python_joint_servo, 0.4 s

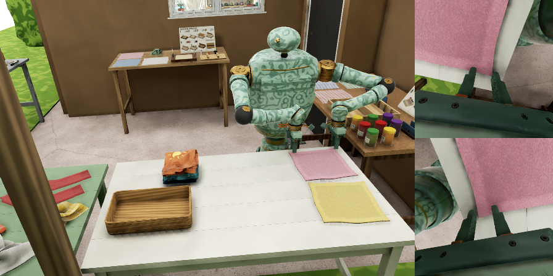R joints 82 10 -102 115 98 -101 50, 315 13 833, 3 1 -100, 100 -2 3, 30. L joints 81 64 -105 139 85 -91 17, 311 243 833, 4 0 -100, -100 0 -4, 30. Torso joints 301. Base. Camera 1763 -508 1736, -88 4 -48, 7 100 -5
right.servo_j([1.425, 0.176, -1.785, 2.009, 1.707, -1.764, 0.879])
right.gripper.move(0.030)
left.servo_j([1.406, 1.115, -1.828, 2.422, 1.489, -1.588, 0.295])
left.gripper.move(0.030)
torso.move(0.301)
base.move(0.000, 0.000, 0.000)

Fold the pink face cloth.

right.servo_j([1.404, 0.183, -1.796, 2.003, 1.669, -1.754, 0.869])
left.servo_j([1.377, 1.095, -1.837, 2.417, 1.443, -1.578, 0.317])
